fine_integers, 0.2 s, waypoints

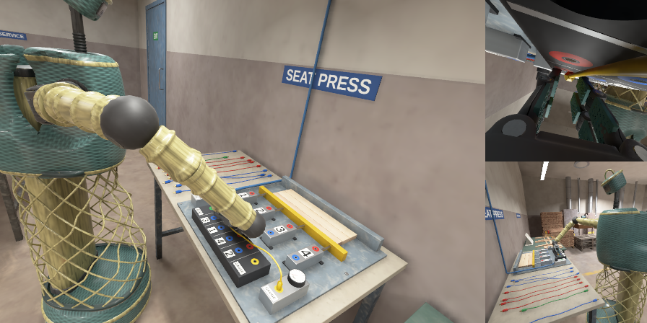R 678 -235 88, -48 81 -34, -86 -51 0, 28. Base. Camera 688 -1067 649, 6 92 -38, 99 -1 12
67802,-23467,8770,-18995,10832,13372,2807,0,0,0

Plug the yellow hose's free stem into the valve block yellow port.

67800,-23271,8571,-19002,10842,13347,50,-5,0,-8
